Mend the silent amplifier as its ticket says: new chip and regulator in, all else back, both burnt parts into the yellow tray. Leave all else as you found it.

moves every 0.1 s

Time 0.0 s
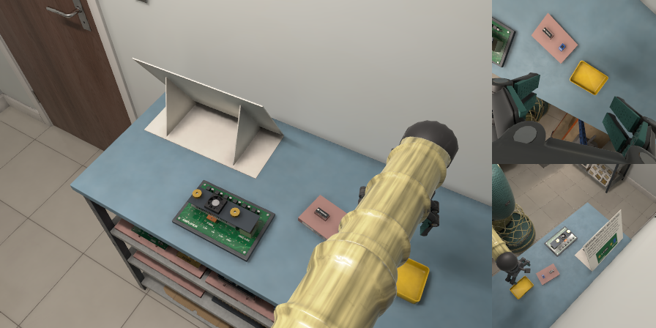C553 R570683358500600500596500474112e502599262

hold
R500497500
R500490500e500491500
R499482500e500482500
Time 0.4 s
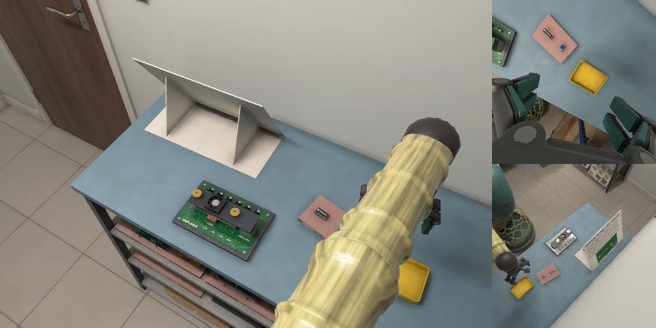C553 R570680359500600500596500474112e502598262

R499476499e500477499
R499473499e499478499
R500475500e499479500
R499480500e500480500
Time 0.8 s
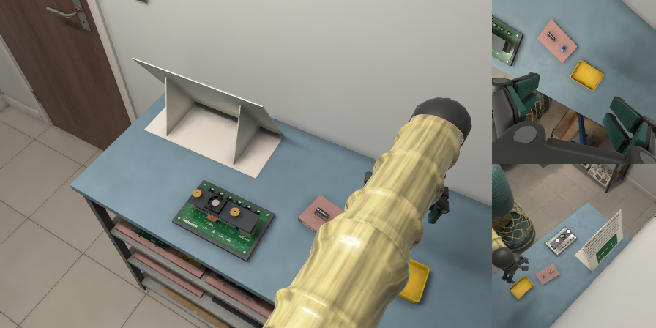C553 R570669358500600500596500474112e501588261

R499481500e501480500
R500482500e500480500
R500487500e501481502
hold
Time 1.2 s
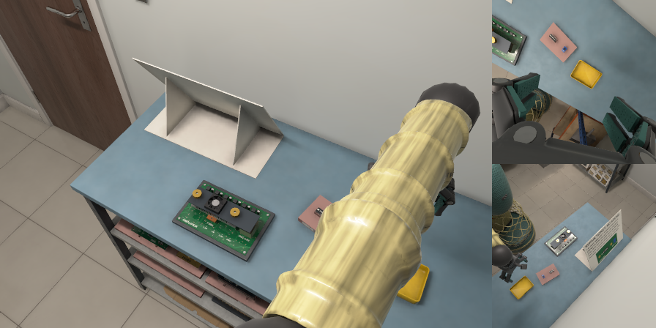C553 R570663358500600500596500474112e502579262

hold
hold
hold
R499498500
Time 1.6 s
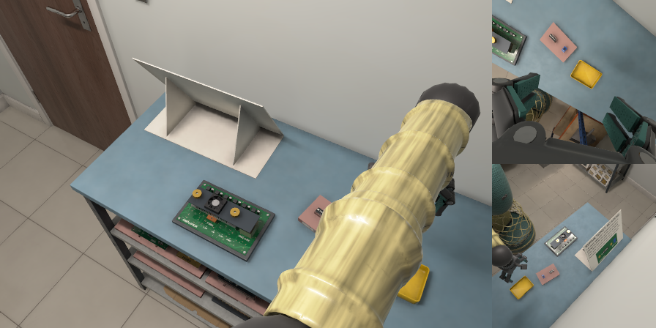C553 R570663358500600500596500474112e502579262

B502500500
B512500503
B526500506
B540500509
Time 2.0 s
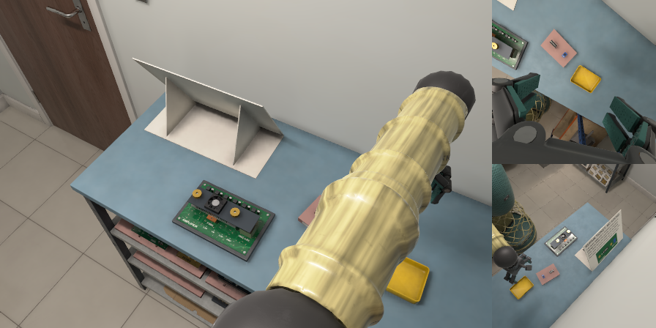C553 R570663367500600501597500475112e503579268

B549501511
B550501512
B545500510
B534500507
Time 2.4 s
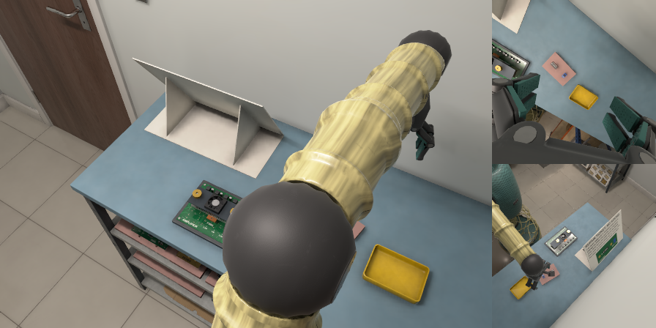C553 R570664393500600500598500478112e506579291

B520500505
hold
hold
hold
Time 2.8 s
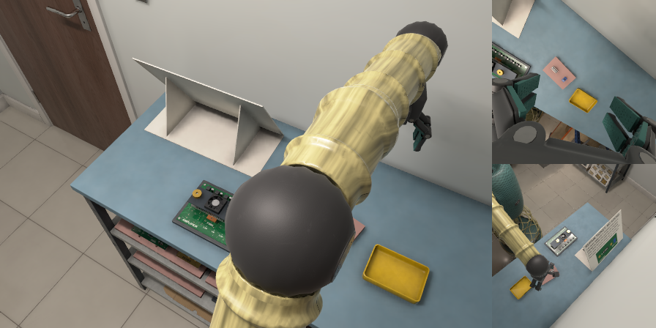C553 R569663396500600500598500479112e506579296

hold
hold
hold
R498499500500501500500
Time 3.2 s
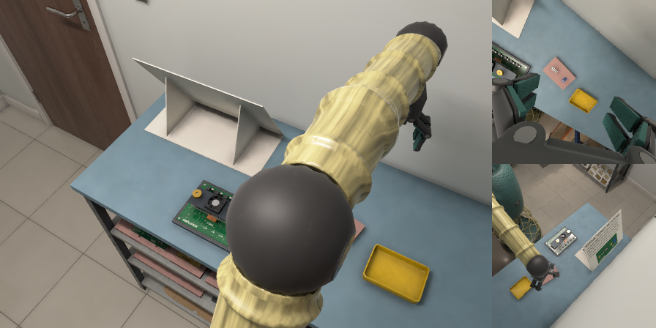C553 R570663396500600500598500478112e506579296

R490499507500505500500
R480498516499510499500
R468496524498517498500
R459496530497524498500
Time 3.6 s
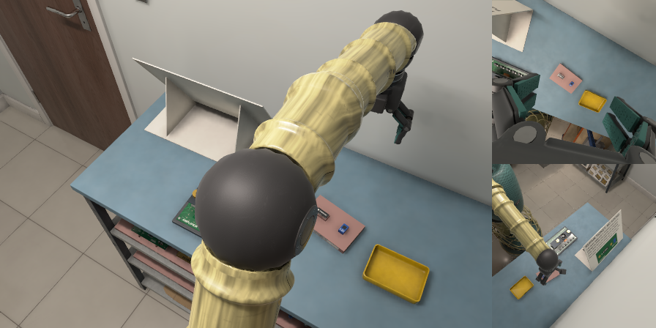C553 R560662404502600498591498459112e498580303

R457495532496529498500
R457496532496533498500
R457496532496536499500
R456496533495539500500
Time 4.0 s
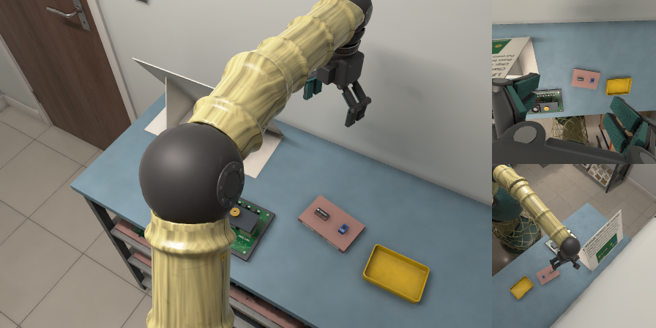C553 R543660417501600492565493424112e481588318

R457496533494541501500
R458496533494542501500
R458495532495543502500
R457495532496543503500
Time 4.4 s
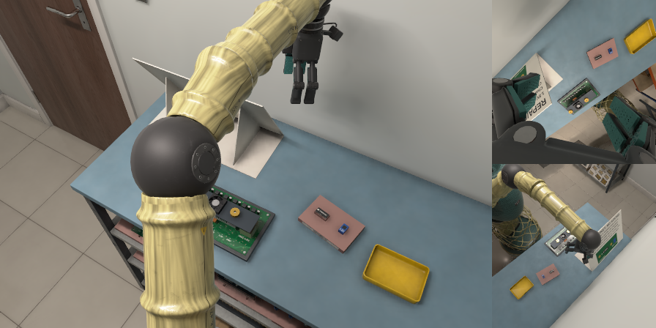C553 R525658432493599486507486401112e473600333

R457495532496542504500
R458496532497542505500
R457496533498541506500
R457495533499539506500
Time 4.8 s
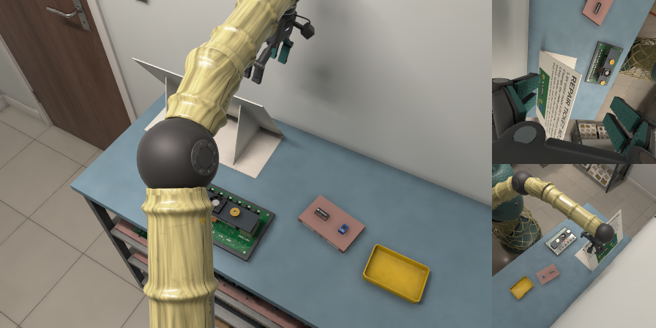C553 R503656449477597491442479421112e471610342

R458495533500536505500e500509508
R458495533500533505500e505505504
R460494531501529505500e503506505
R465494528502524504500
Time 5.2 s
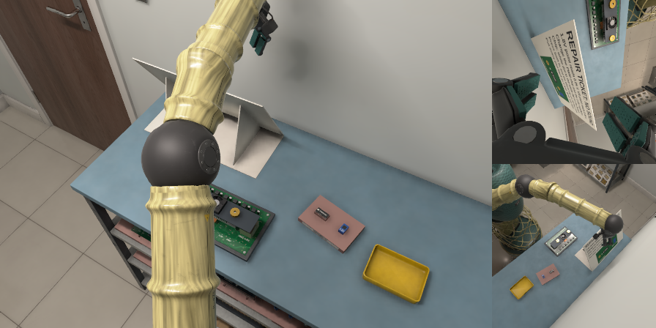C553 R485654463470595503414474456112e471614345

R472496523502516503500
R481497516501510502500
R492498508501505501500
hold
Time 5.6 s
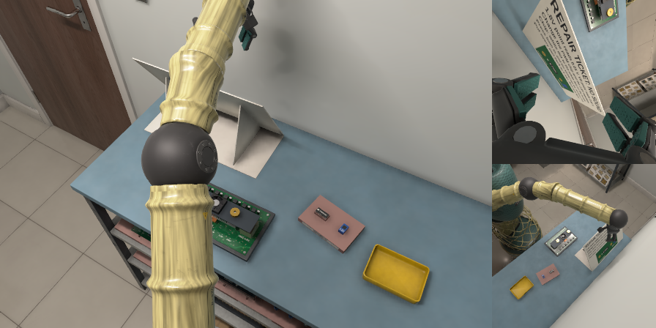C553 R478654469469595508409473468112e470619348

hold
hold
hold
hold
hold
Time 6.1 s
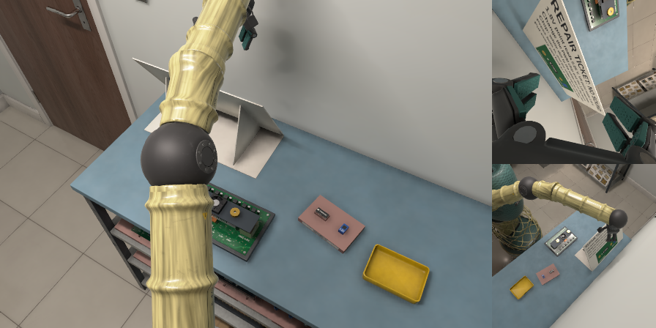C553 R479653469469595509409473468112e470618348

R500499501
hold
hold
hold
hold
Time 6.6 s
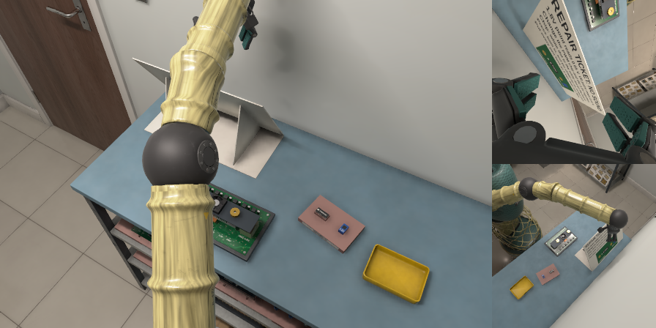C553 R479653469469595509409473467112e470619348

hold
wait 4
R499500499
hold
hold
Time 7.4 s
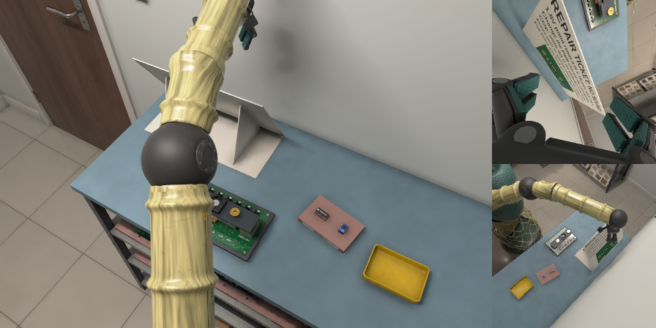C553 R478653469469595509409473467112e470618348

hold
hold
R496500489500496500500
R492501476500490499460e486475480
R488500462500481497460e488464470
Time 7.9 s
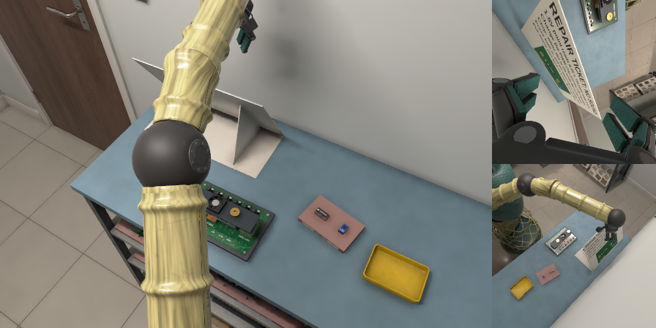C553 R477654464468595507412473461108e467613344

R486500453500474496460e497459465
R485503450500468495460e503459462
R485505450500464494469e505464463
R484509450501460494500e504468464
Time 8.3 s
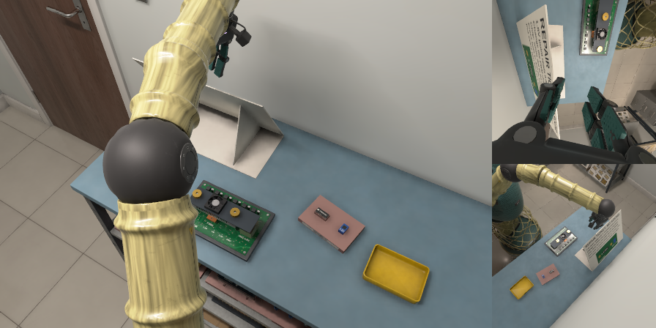C553 R470656444475597495437480425036e466595327

R484513451502457494500e498472465
R486519453503455495500
R488525457504456496500
R490532462505456496500
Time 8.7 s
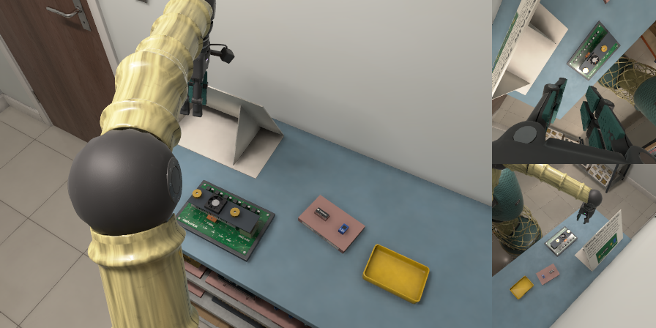C553 R463664424490599489495488401036e464584312

R491536466505456497500
R492541471505458498500
R493545477505460499500
R495547483505463500500e523498498
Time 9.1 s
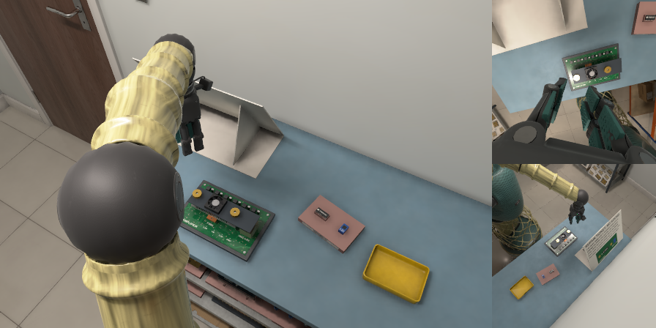C553 R459682411500600494555495417036e468578303

R497549488504467501500e527502505
R498551491503473501500e523506512
R499549495503479501500e518509516
R499542497502488501500e509510516
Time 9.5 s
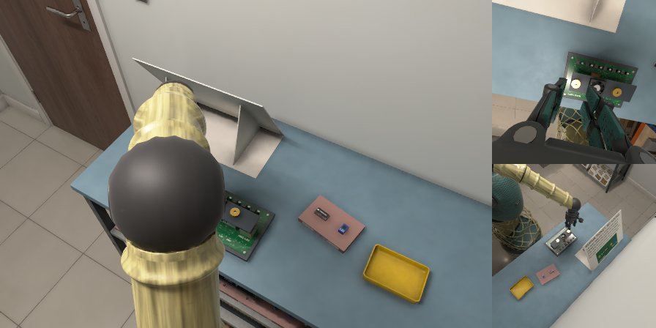C553 R458702407501600499583499444036e478581308

R499534498e501509514
R500522498
R500512499
R500504499
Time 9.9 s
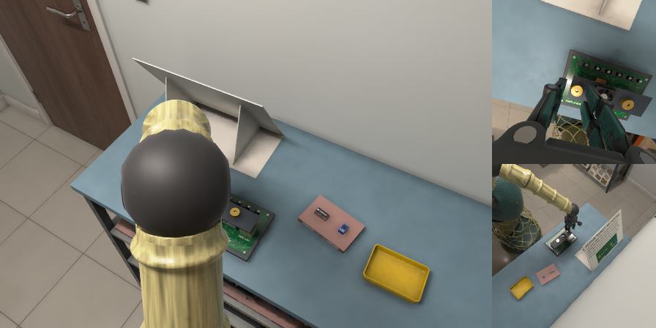C553 R458715406500600500586500450036e478584313

R500501500
hold
hold
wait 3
R502509497
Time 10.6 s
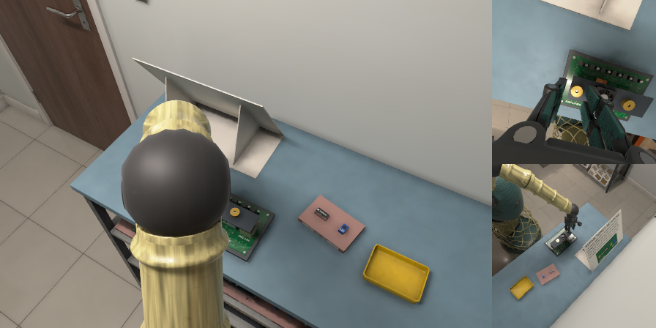C553 R458715406500600500586500450036e478584313

R503518495500499500500
R503520496
R501517498
R500511499
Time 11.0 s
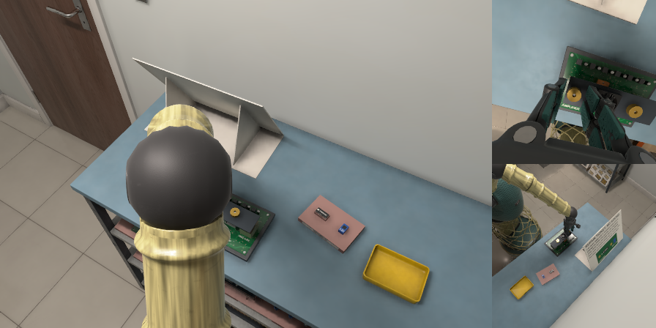C553 R459723405500600500587500450036e478586316

R500505500
hold
hold
R500500500500500500480
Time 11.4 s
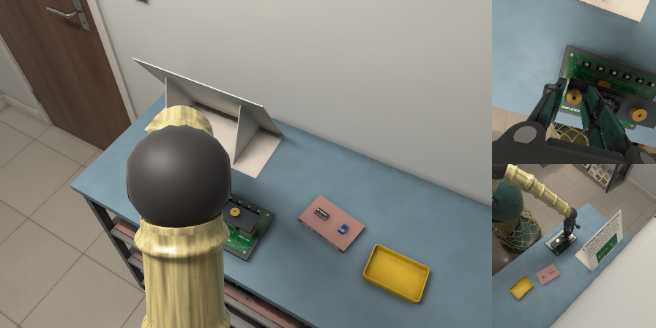C553 R459724405500600500587500450036e478587316

hold
hold
R499499500
hold
hold
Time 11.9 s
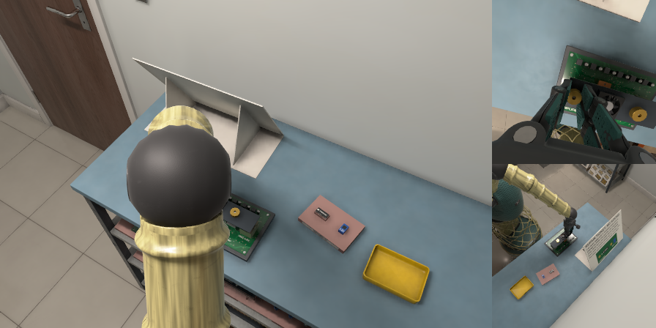C553 R459724405500600500587500450021e478587317

R499499500500478500500
R500499500500456500500
R500499500499447501500
R499499500499446501500e551513509
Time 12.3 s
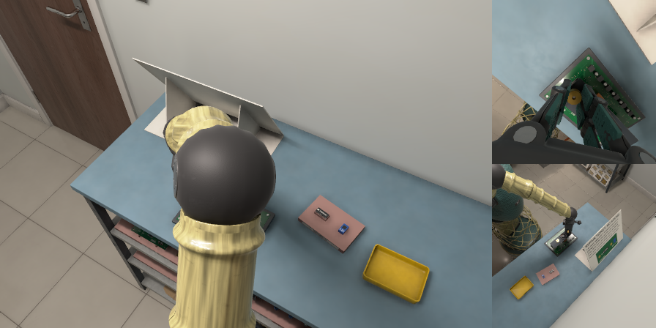C553 R459724405501600500599499511021e490589318

R499499500500447501500
R499499500500447502500
R499499500499447502500
R499499500499447501500
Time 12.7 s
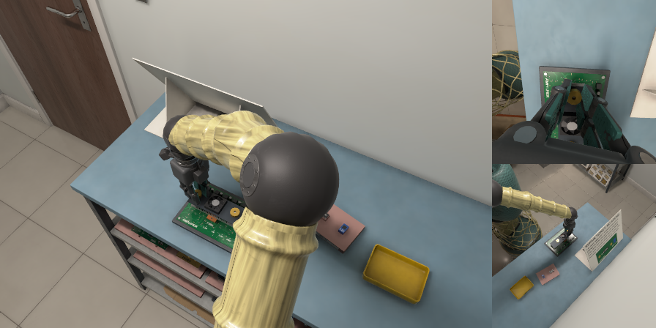C553 R459724405501600500561500579021e509596321

R499499500500448501500e541524508
R499499500499448501500
R499499500499447502500
R499499500499447502500
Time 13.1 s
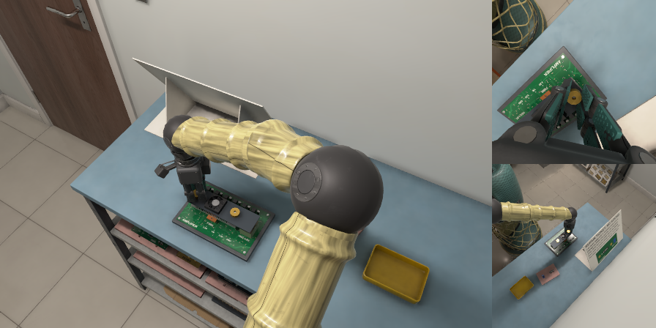C553 R459724405500600500486500599021e524606324

R499499500499447501500e531526508
R499499500500447501500
R499499500500447501500
R499498500499447501500e522525507
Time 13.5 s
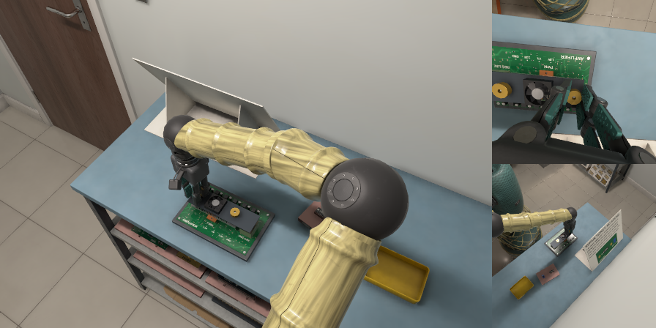C553 R459724405500600500425500566021e536616327

R499498500499447501500
R499498500500447501500e519524506
R499498500500447501500
R499498500500451501500e514521505
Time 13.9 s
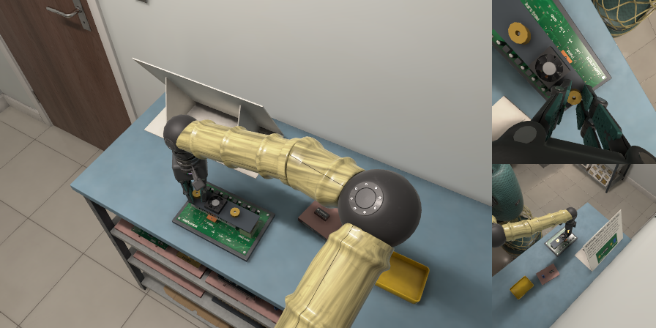C553 R459725405500600500401500483021e544626330

R499498500500470501500
R499498500500489501500
hold
hold
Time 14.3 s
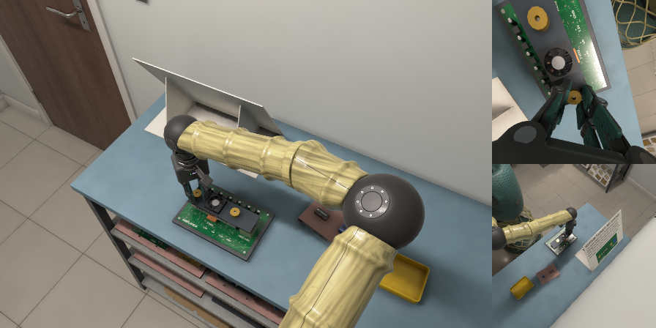C553 R459724405500600500406500465021e546629330

R499499500500509500510
R499500500500520500508
R499501499500535500500e492488497
R499501499500547500500
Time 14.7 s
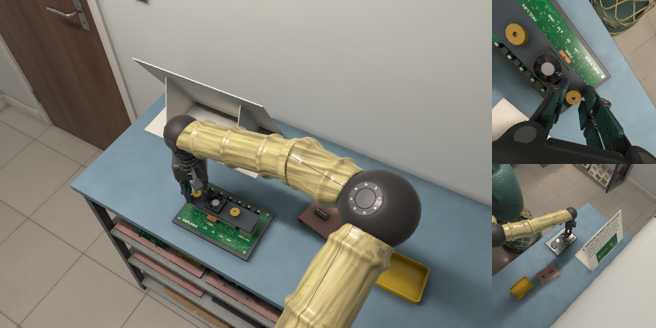C553 R459725405500600500400500504029e544626330

R500500499500553500500e485479494
R500499500500555500500
R500499500500556500500e480476494
R500499500500556499500
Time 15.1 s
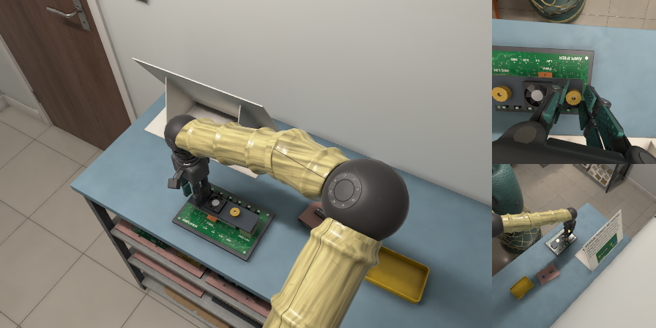C553 R459725405499600500436500577029e536616327

R499500499500556499500e475475493
R499499500501555499500
R500499500501556500500
R500499500500556500500e469475492
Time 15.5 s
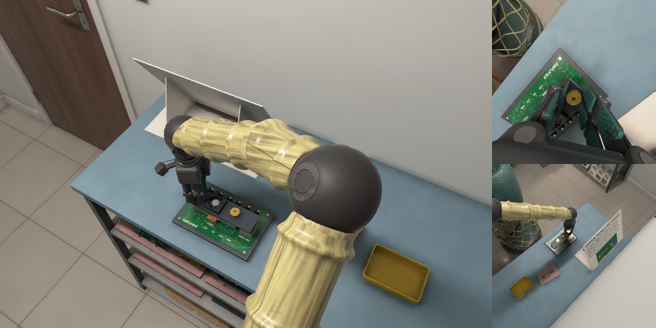C553 R459724405499600500515500599029e524605324

R500499499500556499500
R500500500500556499500e463478492
R499499500500555500500
R500499500500556500500
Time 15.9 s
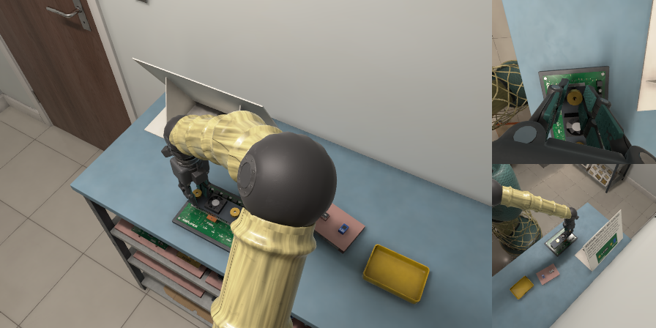C553 R459724405499600500584501554029e508595321

R500499500500556499500
R499500499500556499500e455484492
R500500500500555499500
R501500500500555500500
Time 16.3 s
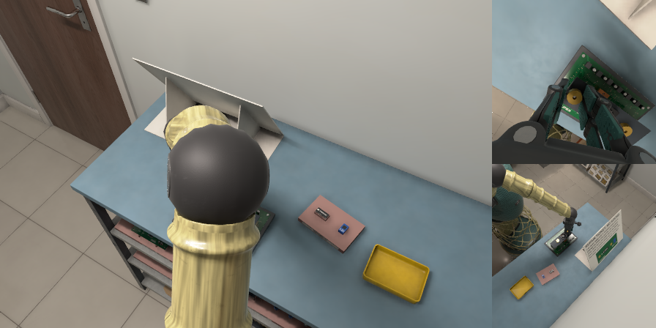C553 R459724405500600500596500473029e488588318

R500499500500556500500
R499499500500556499500
R500500500500555499500e452498493
R500500500500555499500
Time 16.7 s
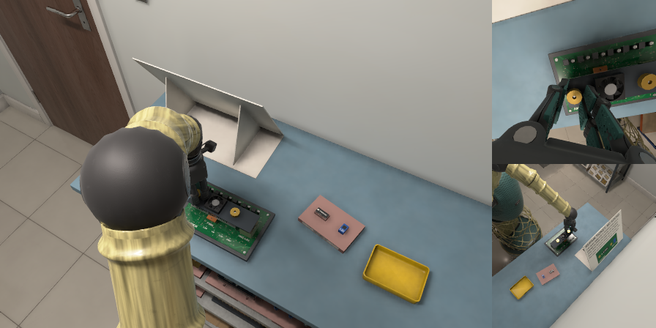C553 R459724405500600500543500410029e467586315

R500500500500551499500e469501496
R500499500501547499500e489500498
R501500500500544500500e498500499
R501500499500544500500e499500500
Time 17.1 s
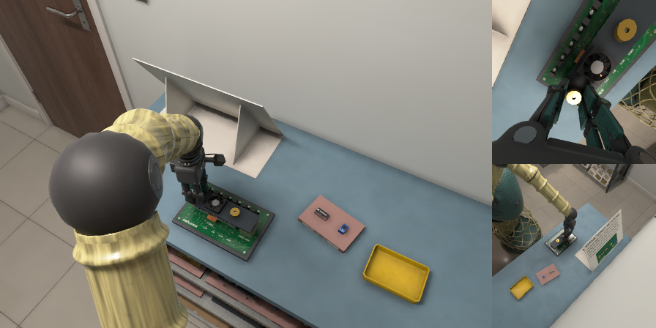C553 R459724405500600500473500404029e459586315

R499500500500542500500e499500500
R499500500500528500500e500500500
hold
hold
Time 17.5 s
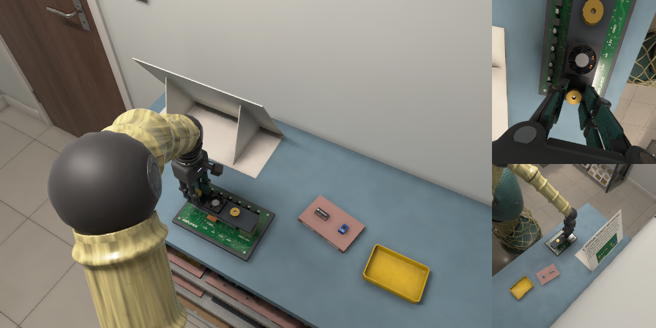C553 R459724405500600500443500418029e458586315

hold
R500500499500498500490e506499500
R500500500500493500500e514499501
R500500500500474500500
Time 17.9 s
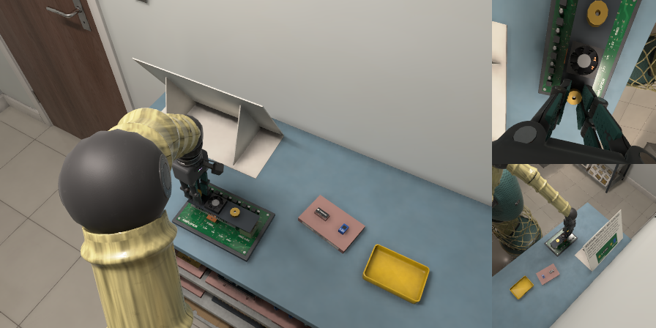C553 R459724405500600500451500413021e461586315

R499500499500455500500e541499505
R500500499500446500500
R500500500500445501500
R499500500499445501500e552507508
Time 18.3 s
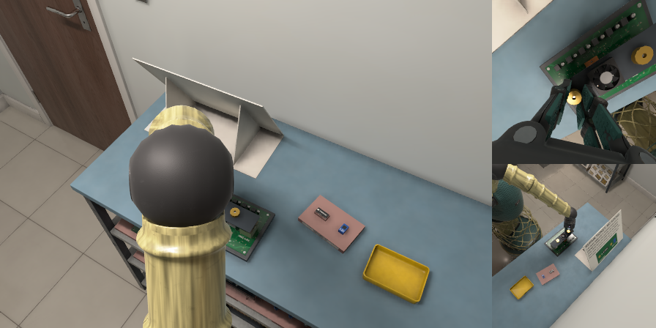C553 R459724405501600500528500404021e479586317

R499499500499445501500
R499499500499445501500
R499499500500445501500e549516508
R499499500500445501500
